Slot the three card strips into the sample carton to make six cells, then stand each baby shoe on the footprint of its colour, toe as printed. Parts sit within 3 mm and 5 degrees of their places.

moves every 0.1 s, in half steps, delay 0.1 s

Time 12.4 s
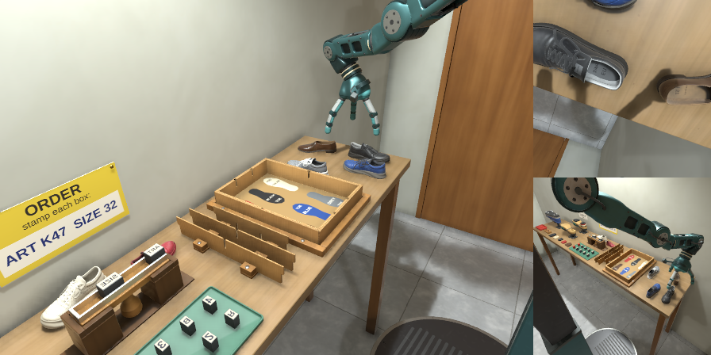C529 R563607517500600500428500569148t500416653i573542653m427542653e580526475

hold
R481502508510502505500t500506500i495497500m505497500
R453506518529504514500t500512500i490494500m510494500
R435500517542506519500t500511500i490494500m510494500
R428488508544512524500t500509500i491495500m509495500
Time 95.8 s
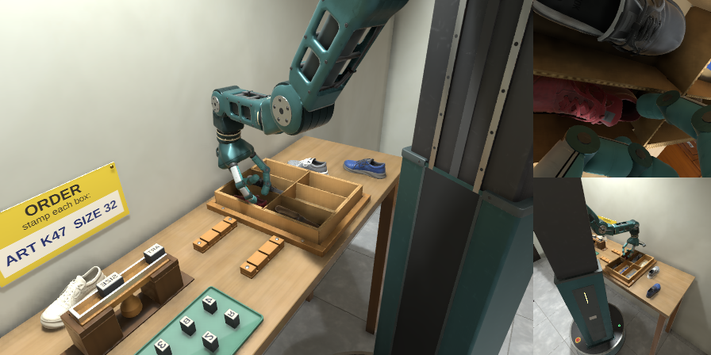C529 R486619441540585465564447445038t500530607i519511652m474515653e512548398

R500480500
R500458500
R500452500
R500458498
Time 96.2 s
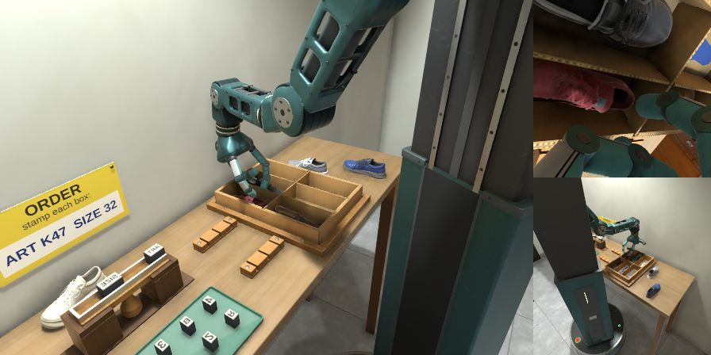C529 R486614441540585466564447445038t500530606i519511652m474515653e512549398

R500474498
hold
hold
hold
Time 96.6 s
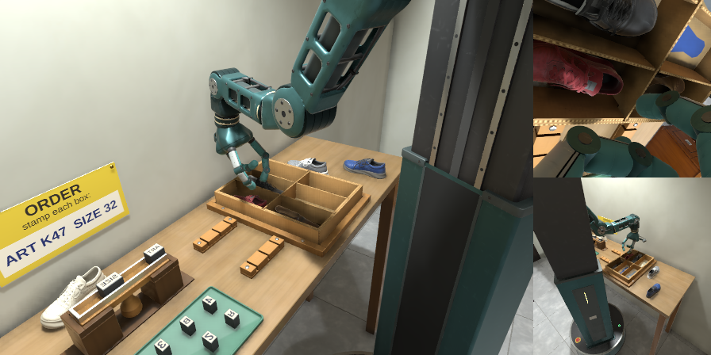C529 R486609440540585465564447445038t500530607i519511652m474515653e512549397

hold
B500500494
B499500484
B498500471
R502500502 B498500460
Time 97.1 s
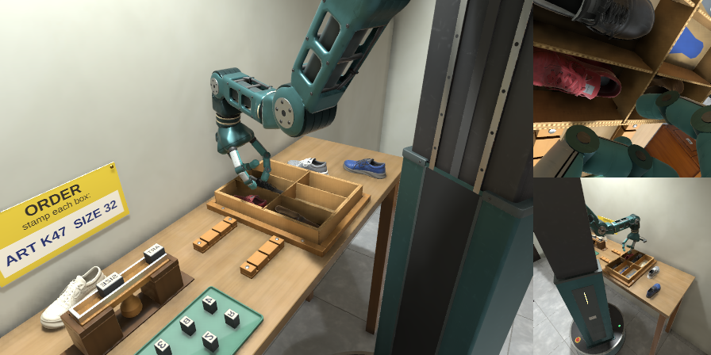C529 R487609442540585465563447444038t500530607i519511652m474515653e513549398

B498500450
R502500502 B497500442
B496500435
B496500429
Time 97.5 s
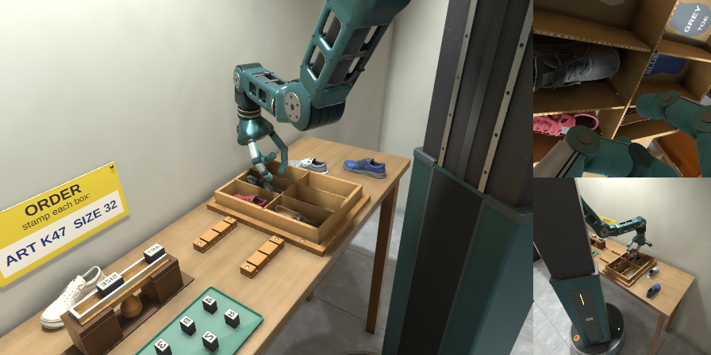C529 R499609452534585459555447435038t500530607i519511652m474515653e518549405

B496500424
B496500421
B496500421
B496500421
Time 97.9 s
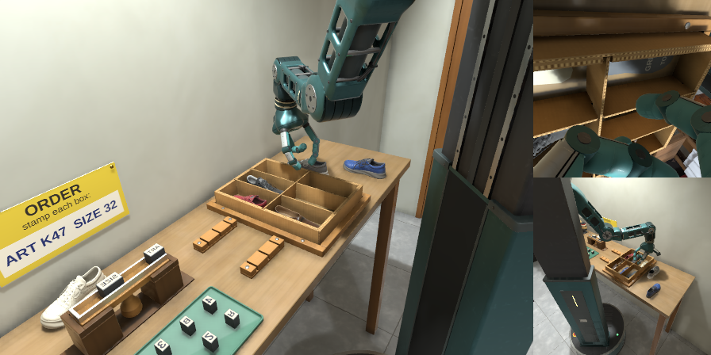C529 R524609464523585452537447424038t500530607i519511652m474515653e532549415

B496500424
B496500429
B496500435
B497500442
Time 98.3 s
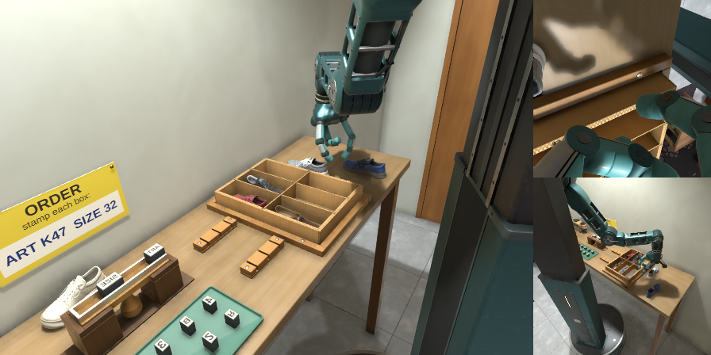C529 R544609469513585448521447418038t500530606i519511652m474515653e541549418

B497500451
B498500461
B498500471
B499500483
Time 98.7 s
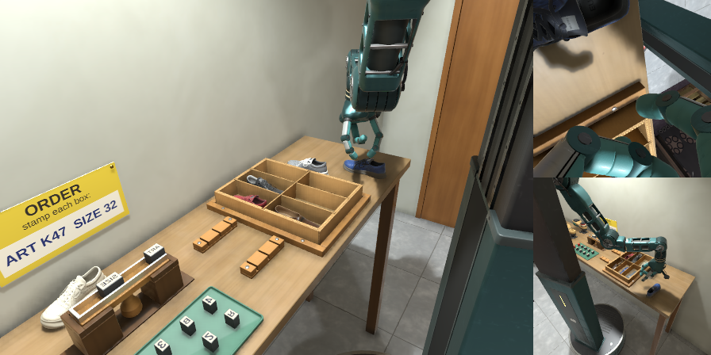C529 R561609470505585447508447416038t500530607i519511652m474515653e550549421

R496500500
hold
R498500500
hold
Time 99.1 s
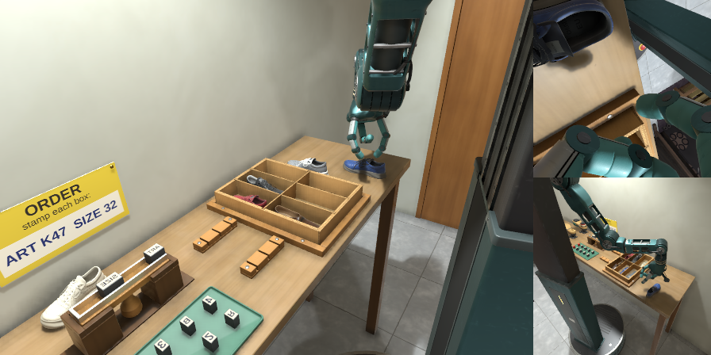C529 R564609470503585447506447416038t500530606i519511652m474515653e551549421

hold
hold
R512492521511482507500
R522484542519464514500
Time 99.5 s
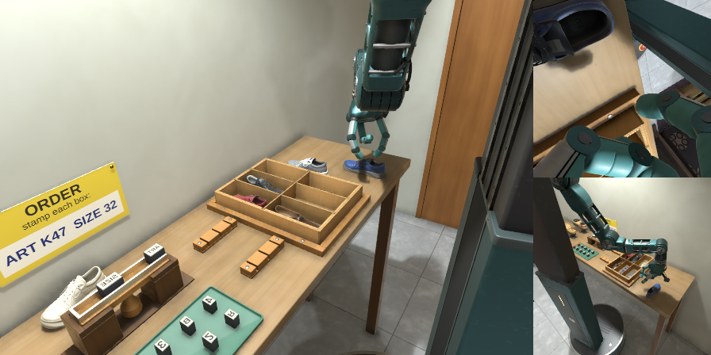C529 R564609470504585447507447415038t500530607i519511652m474515653e551549421

R528480550526450518500
R528480550530442518500
R528480550531436515500
R528480550529438512500
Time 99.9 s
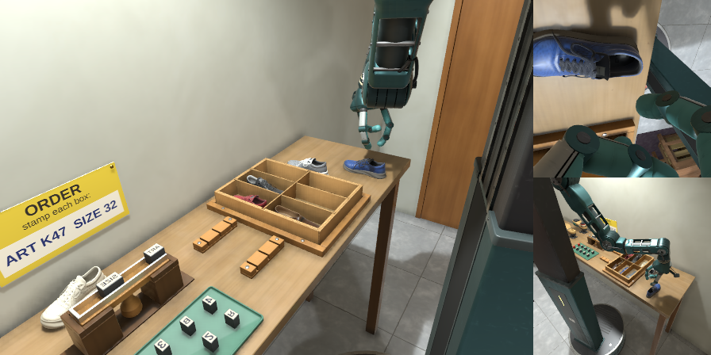C529 R570605483510595471551471419038t500530607i519511652m474515653e556548422

R528482548525444506500
R524484542518456503500
R514490527510474501500
hold
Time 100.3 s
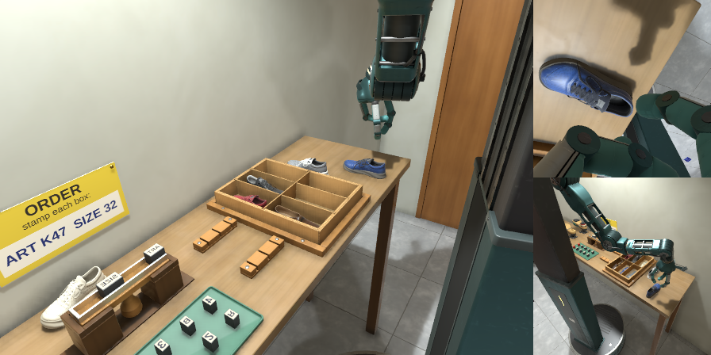C529 R575602492513598488575482436038t500530606i519511652m474515653e559545425

hold
hold
hold
hold
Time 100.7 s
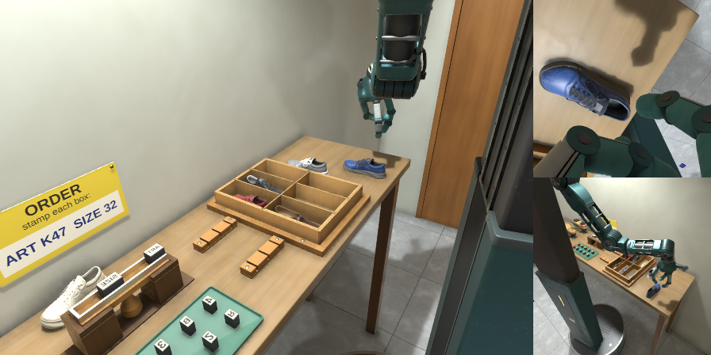C529 R575602492513598489576483437038t500530607i519511652m474515653e560545425

Ri506504500
hold
hold
hold
R500500500
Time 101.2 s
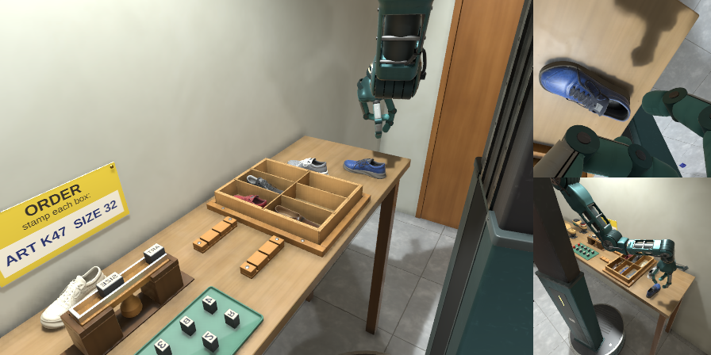C529 R575602493513598489576483437042t500530606i524514652m474515653e560545425

hold
hold
hold
hold
R496522478
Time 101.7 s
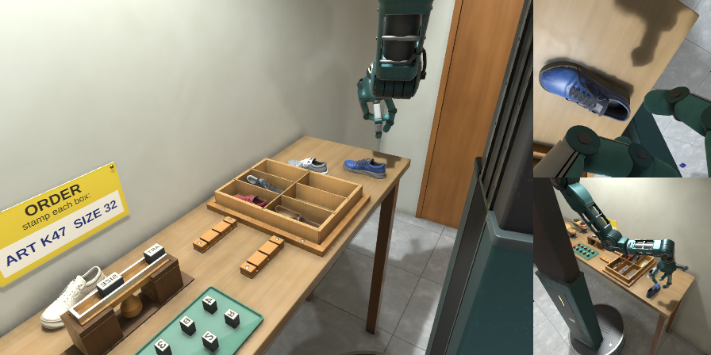C529 R575602493513598489576483437043t500530606i525514652m474515653e560545425

R492544454
R491560441
R491562441
R495562460
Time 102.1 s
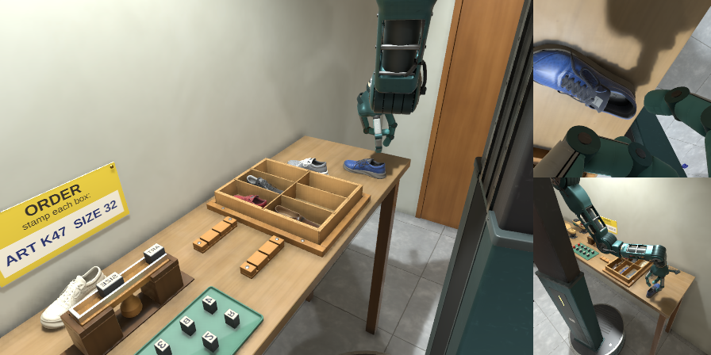C529 R574612483513598489576483437042t500530607i525514652m474515653e558550418

R497554484
R500542498
R500530502
R500516500
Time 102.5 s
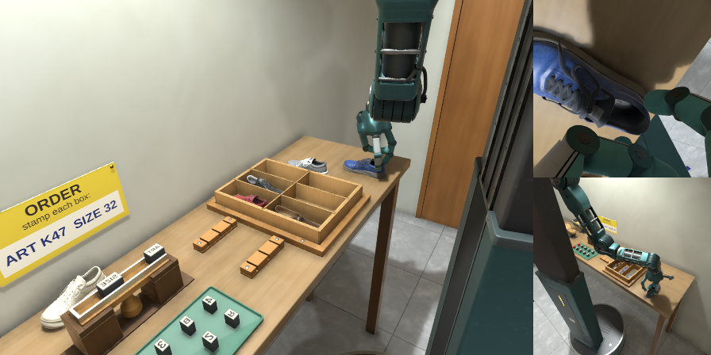C529 R573622479513598488576482437043t500530606i525514652m474515653e557552414

hold
hold
hold
Ri492495501m509495500
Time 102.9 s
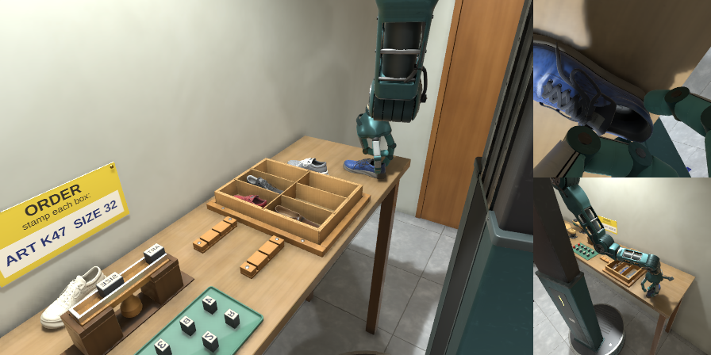C529 R573623479513598489576483437042t500530607i525514652m474515653e557552414

Ri491495500m510494499
Ri490494499m510494498
Ri488493496m512493497
Ri487493495m512493496
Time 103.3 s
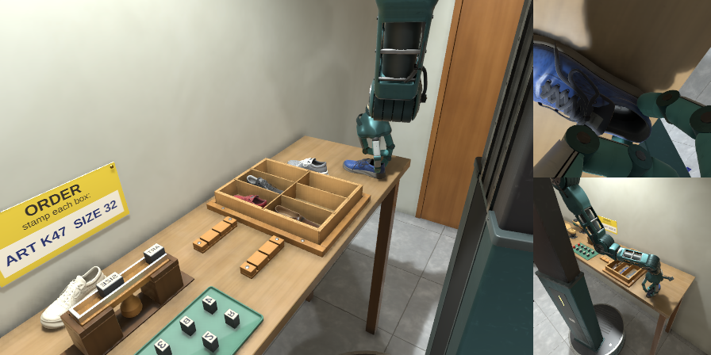C529 R573623479513598489576483437033t500530607i519511653m481511653e557552414

hold
hold
hold
hold
R498464500
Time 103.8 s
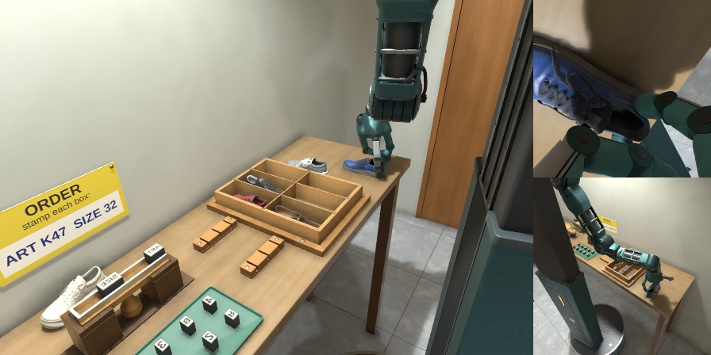C529 R573623479513598489576483437031t500530606i518510653m482510653e557552414

R494426495500500498500
R480404480498498496500
R463402461496498496500
R441422439496496496500
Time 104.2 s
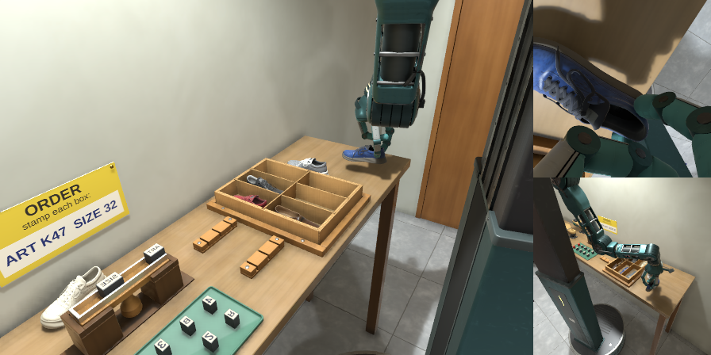C529 R570608477515598488576481438030t500530607i517510653m483510653e555554411

R425450420496496494500
R414478409494496495500
R410494407494496495500
R412500407494496495500
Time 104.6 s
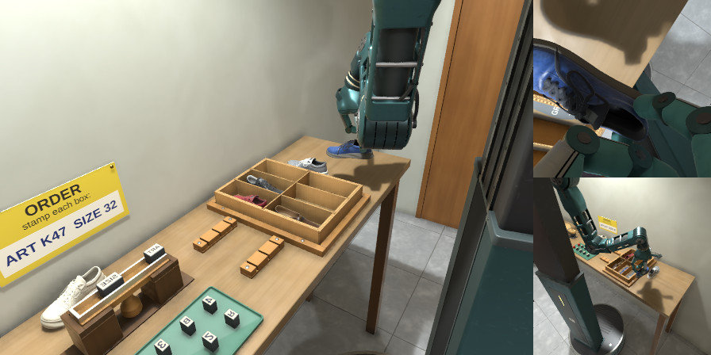C529 R554598460519597486577476441029t500530606i517510653m483510653e548559398

R412502407494496497500
R412502407496496496500
R416504411496496496500
R436516431496496498500
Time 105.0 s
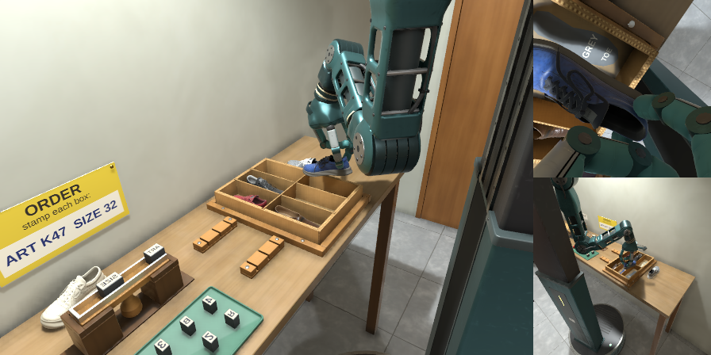C529 R535598440524596484578471444029t500530607i517510653m483510653e544561380

R458528455
R480522480
R494508495
hold
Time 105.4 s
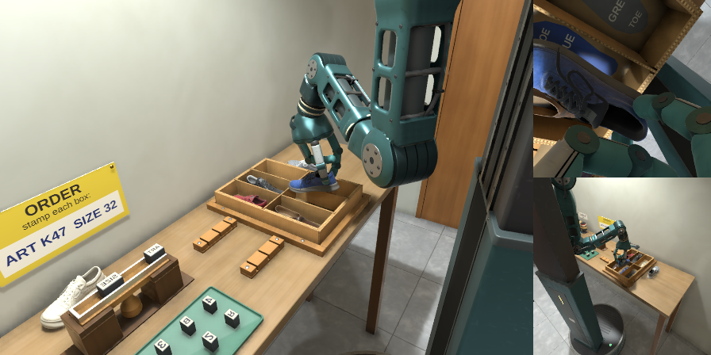C529 R528602431525595483578470446029t500530606i517510653m483510653e546561371

hold
R500508502500502502500
R500518502502504502500
R500528500502504504500
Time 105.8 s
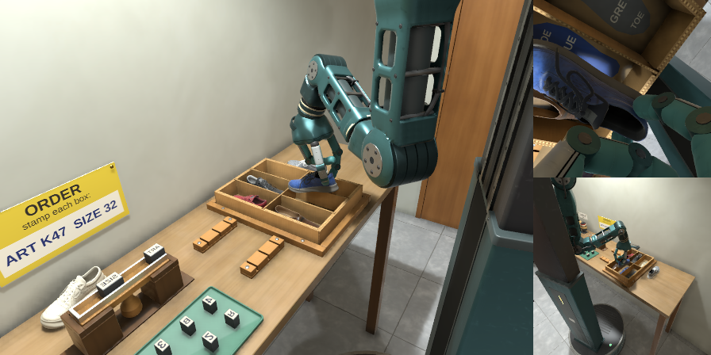C529 R528604431524596483578471445029t500530607i517510653m483510653e546561371

R500536500
R500540500500502502500
R498538502
R498530502
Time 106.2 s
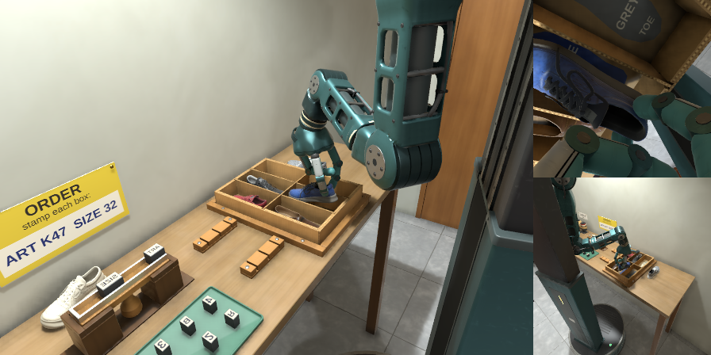C529 R528612431522596483577472443029t500530607i517510653m483510653e546561369

R498524502
R500518498
R504512496
hold
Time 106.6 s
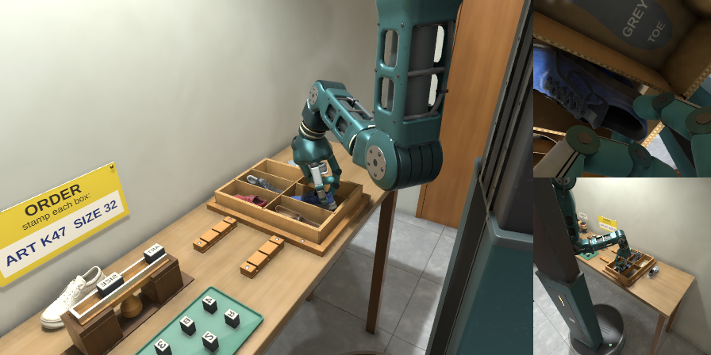C529 R527617431522596483577472443029t500530606i517510653m483510653e546561368

hold
R500500500
hold
Ri508504500m494504500
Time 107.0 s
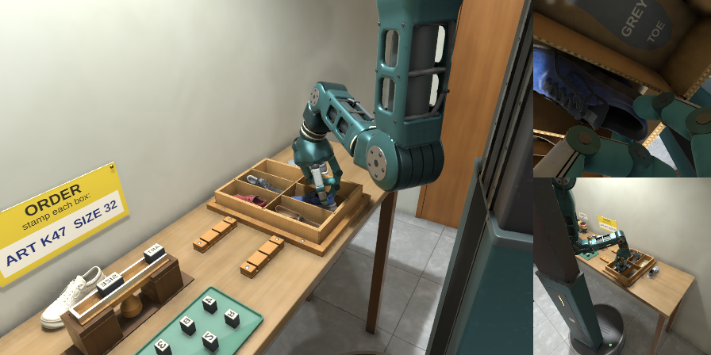C529 R528617431522596483577472443029t500530607i517510653m483510653e547561368

Ri507504499m492505500
Rm493504499
Ri506504500m494503500
Ri502501500m499501500
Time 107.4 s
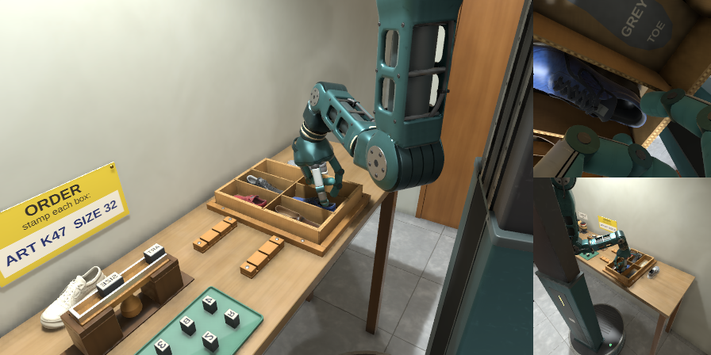C529 R528617431522596483577472443039t500530606i523513652m477513653e547561368

hold
hold
hold
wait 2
R500466502
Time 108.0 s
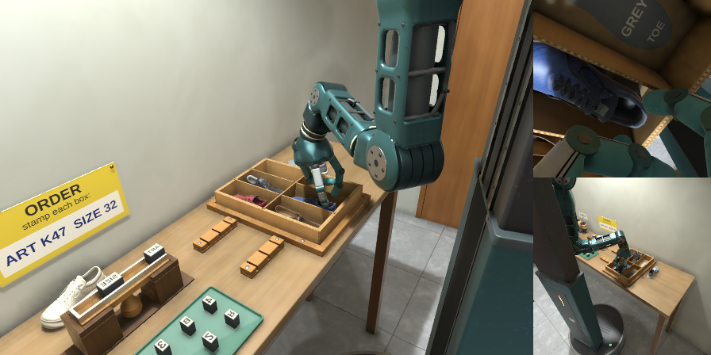C529 R528617431522596483577472443041t500530606i524514652m476514653e547561368

R499434508500500498500
R499428538498500496500
R498440574496498494500
R497464605493498493500
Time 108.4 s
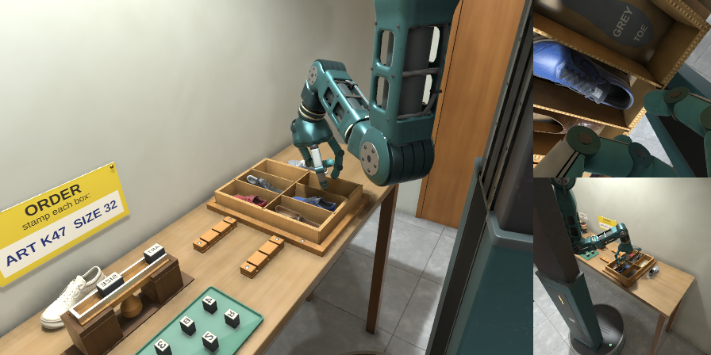C529 R528605437523596483577471443041t500530607i524514652m476514653e545561373

R498488619493498491500
R498500623493498491500
R498502623495498490500
R498502621495498490500
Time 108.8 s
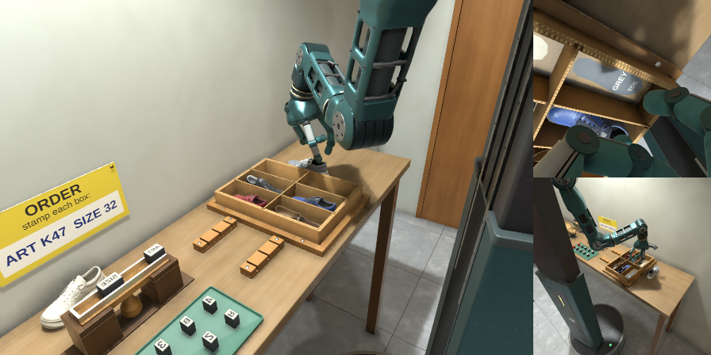C529 R527602462530593478576463447041t500530606i524514652m476514653e539558399

R498502619495500490500
R497502611497500492500
R496502601498498494500
R497502587498498496500
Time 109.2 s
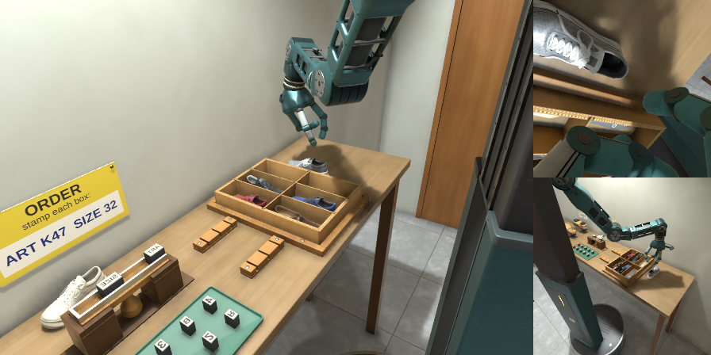C529 R527602486536589474573455449041t500530607i524514652m476514653e533546425

R498502570500498498500
R498502554500498498500
R500500528
R501500508
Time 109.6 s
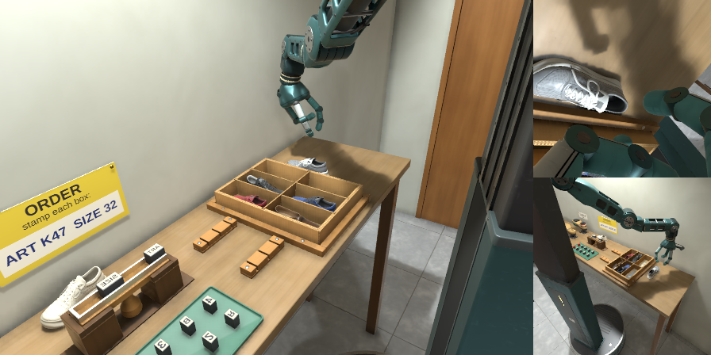C529 R527602501539588473573453450041t500530607i524514652m476514653e530528444

hold
hold
Ri501500501m499501500
hold
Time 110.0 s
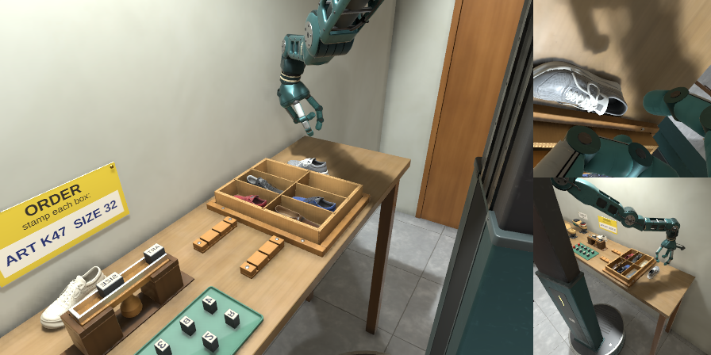C529 R527602501539588473573453450041t500530606i525514652m476514653e530526445

Ri501500500
hold
hold
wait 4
R506518473
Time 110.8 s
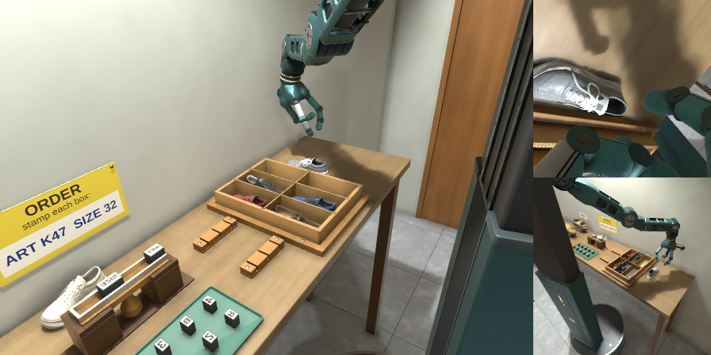C529 R527602501539588473573453450042t500530606i525515652m475515653e530526445

R514538445
R520552424
R520556426
R514562449
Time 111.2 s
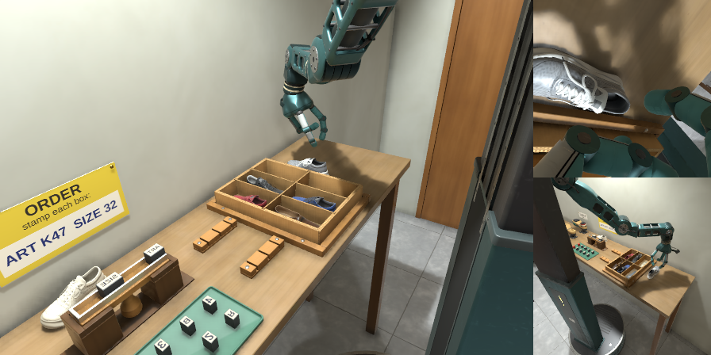C529 R529609491539588473573453450042t500530607i525515652m475515653e533539434

R506560477
R500548496
R498534502
hold
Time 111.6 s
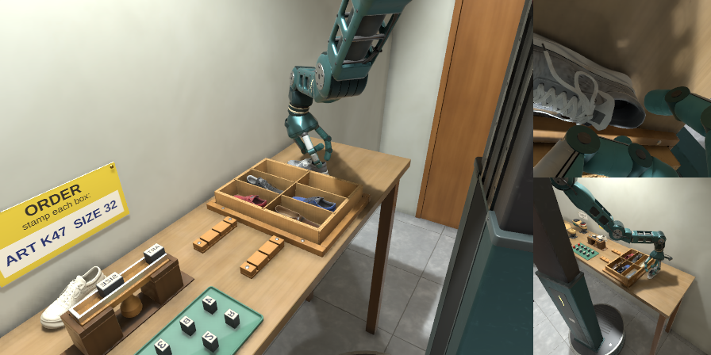C529 R531621484539588473573453450042t500530607i525515652m475515653e534543429

R500504498
hold
hold
Ri492495501m508495500
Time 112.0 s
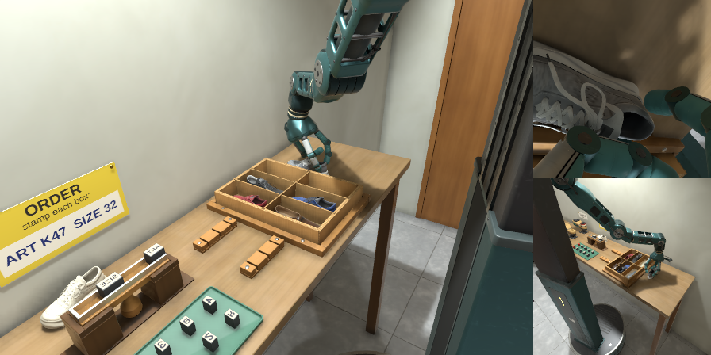C529 R531623484539588473573453450042t500530607i525515652m475515653e533542430

Ri491495500m510494499
Ri490494499m511494498
Ri488493496m512493496
Ri487493495m513493495
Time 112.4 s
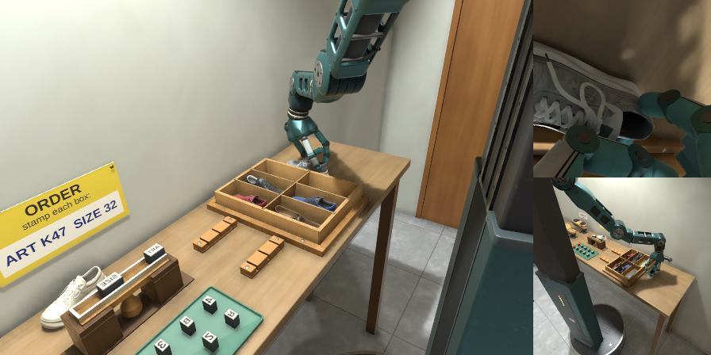C529 R531623484539588473573453450034t500530606i520512653m480511653e533542430

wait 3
Rm511494496
hold
hold
R500476500
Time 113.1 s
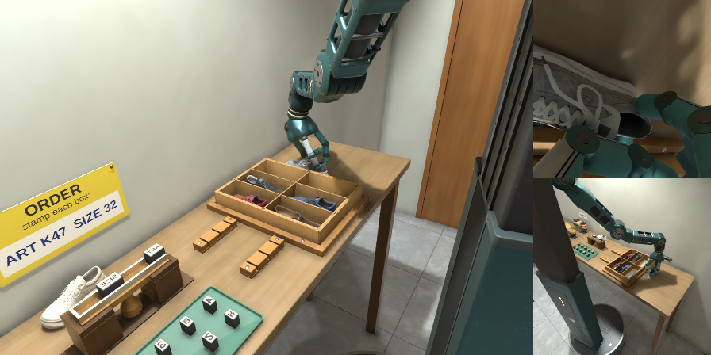C529 R531623484539588473573453450031t500530606i518510653m483510653e533542430

R500454500
R502446500
R502450498
R500468498
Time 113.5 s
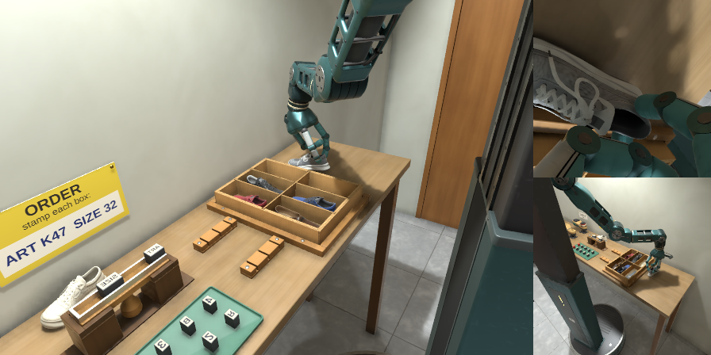C529 R531614484539588474573453450030t500530607i518510653m483510653e534545427

hold
hold
hold
hold
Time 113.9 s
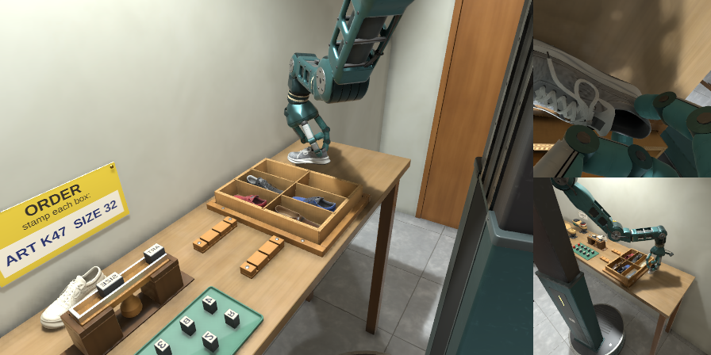C529 R531612484539588473573453450030t500530607i517510653m483510653e534545426

hold
B497500500
B488500500
B475500500
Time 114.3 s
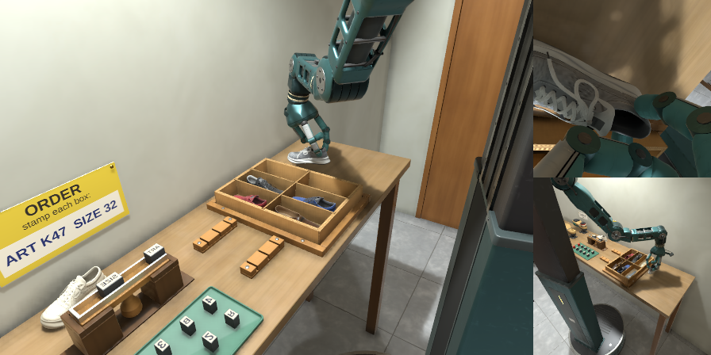C529 R531612484539588473573453450029t500530606i517510653m484510653e534545426

B462500499
B452500499
B444500499
B439500499
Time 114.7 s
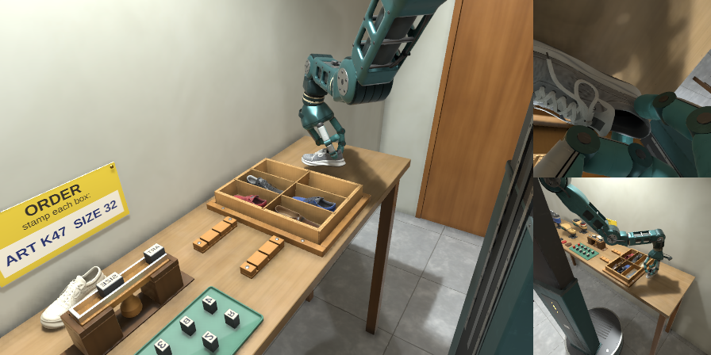C529 R548612478539588473573453450029t500530607i517510653m484510653e554545419

B436500499
B437500499
B441500500
B448500500
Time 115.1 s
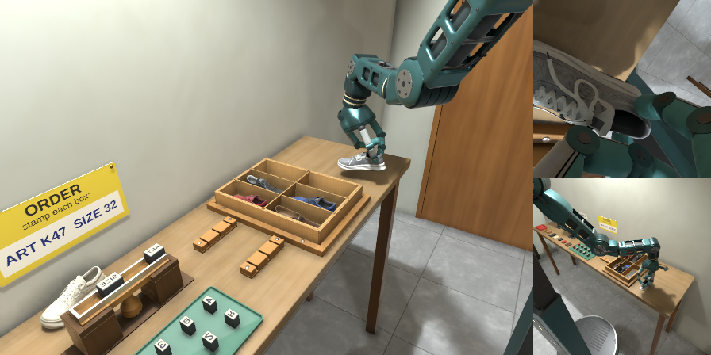C529 R570612469539588473573453450029t500530606i517510653m484510653e573545411

B457500500
B468500500
B481500500
hold
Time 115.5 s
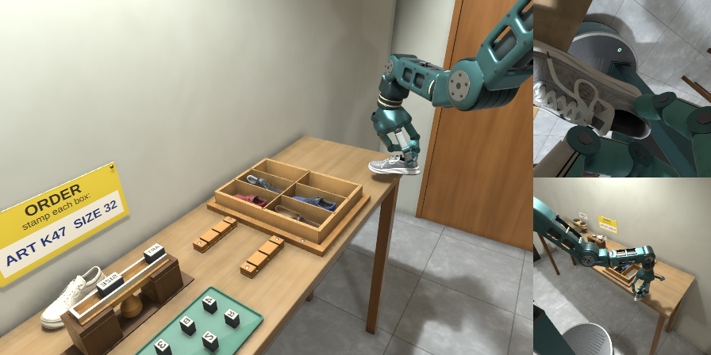C529 R589611461538588473573453450029t500530607i517510653m484509653e591545404

hold
R486468501 B500500500
R474436498
R443436491
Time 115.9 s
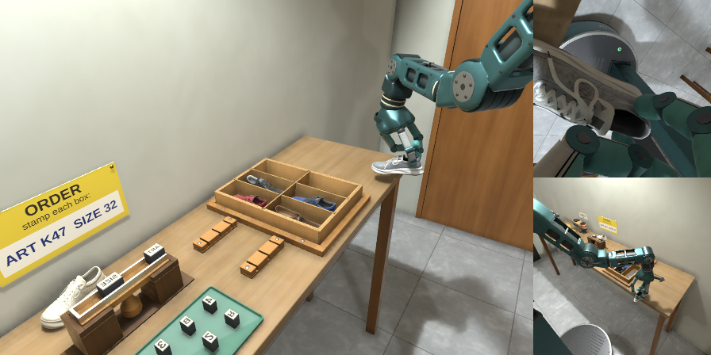C529 R589609461539588473573453450029t500530607i517510653m484509653e593545403

R410456485498498502500
R401476488495480510500
R411494489492462521500
R431500492490446529500
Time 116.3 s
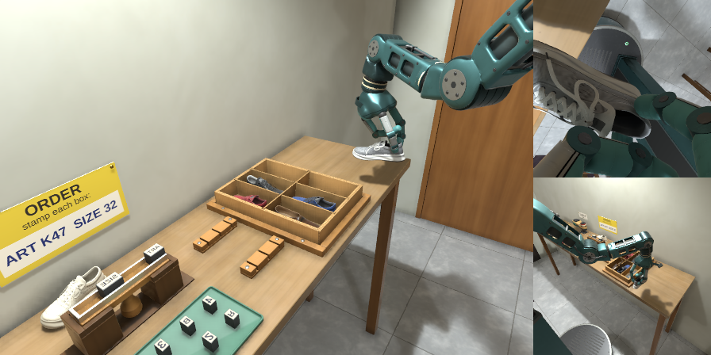C529 R573599459537589474577455455029t500530607i517510653m484509653e586543404

R449500492491434535500
R461498493495428537500
R465498493499428534500
R463498493507428532500
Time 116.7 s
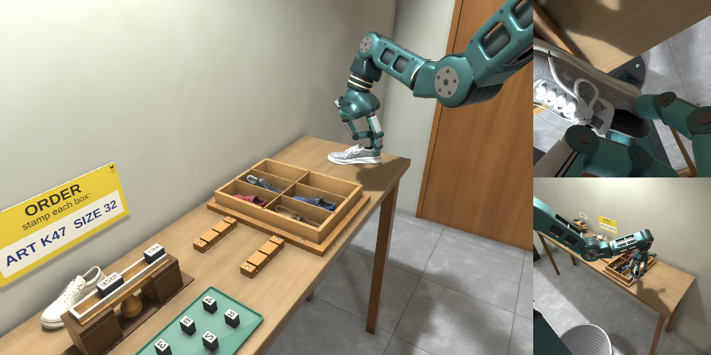C529 R560599458526595484596473498029t500530607i517510653m484509653e584542404

R463500493515428531500
R467502493522430528500
R471500492528432528500
R473500492534434523500
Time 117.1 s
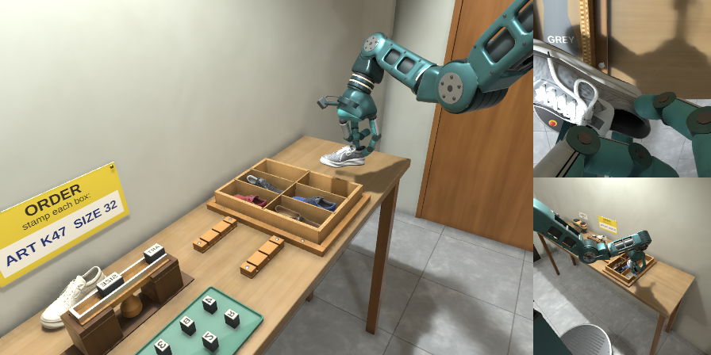C529 R552599457508600504588492548029t500530607i517510653m484509653e586545401

R473500494538434519500
R471502492539432515500
R469502494541432509500
R467502495541432505500
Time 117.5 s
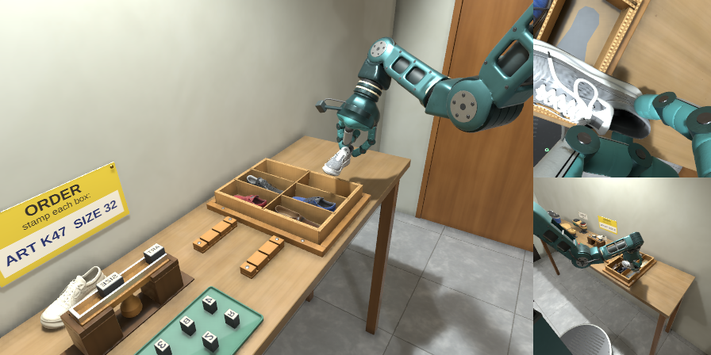C529 R546599456485595529556484581029t500530607i517510653m484509653e588550393

R465500495540432499500
R465500493540432493500
R463500495539432489500
R459500495533430483500
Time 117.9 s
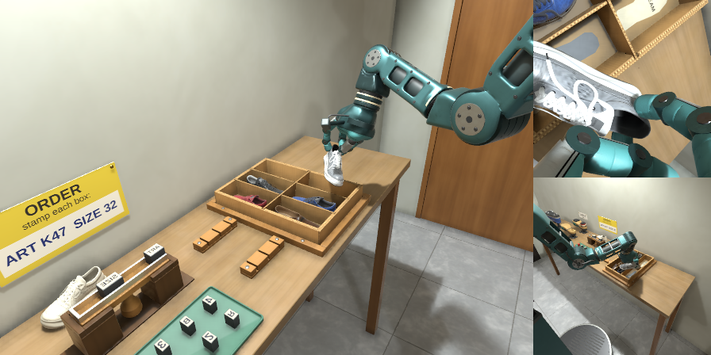C529 R538599455466584543511458590029t500530606i517510653m483510653e587553387

R455500496526432476500
R453506496520432470500
R455514496513434467500
R470520498506444469500
